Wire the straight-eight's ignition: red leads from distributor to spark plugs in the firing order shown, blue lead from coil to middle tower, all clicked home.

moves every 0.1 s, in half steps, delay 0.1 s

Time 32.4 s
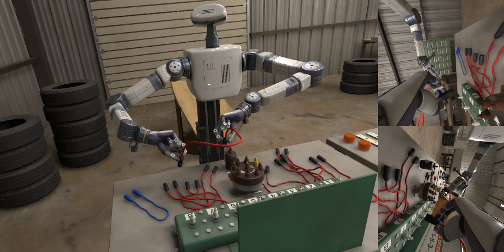C522 R481616459558551437576493564011t515534624i524561625m507559625r490543556l478542551e404586546 L526613483479552417598512483014t515468625i524439625m507439625r490457556l478458551e635568544

R611518465485506492500e558552461 L548510473477510499500
R611518465485508492500 L548512473480510498500
R612518463485508492500 L549512474479510497500
R611518465485506492500 L545514473479512497500
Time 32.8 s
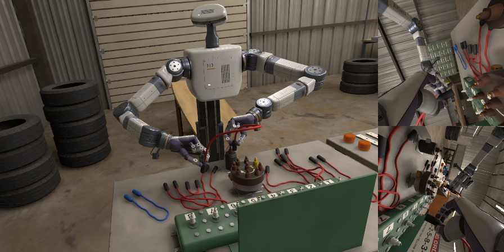C522 R502618451558541430579496562011t515534624i524561625m507559625r490543556l478542551e415596537 L535615478473540412596508475014t515468625i524439625m507439625r490457556l478458551e641574550

R610518463484506491500e578542462 L542516470480510498500
R610520463485506492500 L535520467483510498500
R607518464485506492500 L522522466484508500500
R598522464485506492500 L509524468487506499500
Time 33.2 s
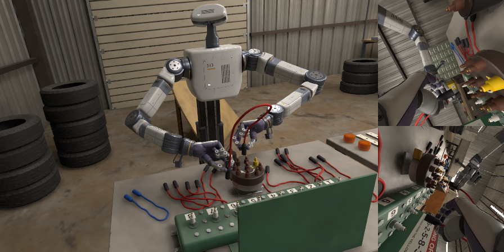C522 R523622443556531424581498559011t515534624i524561625m507559625r490543556l478542551e430604530 L543617472468528410594504467014t515468625i524439625m507439625r490457556l478458551e643582556

R581528462487506494500 L501524472490504499500
R561532461490506494500 L497522473
R546534463493504496500 L493522478496502499500
R531534468494502498500 L492518482
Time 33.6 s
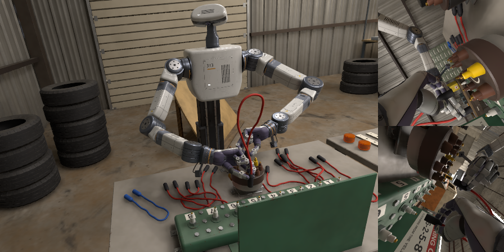C522 R539626435555522419583499556011t515534624i524561625m507559625r490543556l478542551e447611525 L543621466465522409593501464014t515468625i524439625m507439625r490457556l478458551e639588556

R520528475494502498500 L495512488497500500500
R509516487 L498504493497500500500
hold
hold
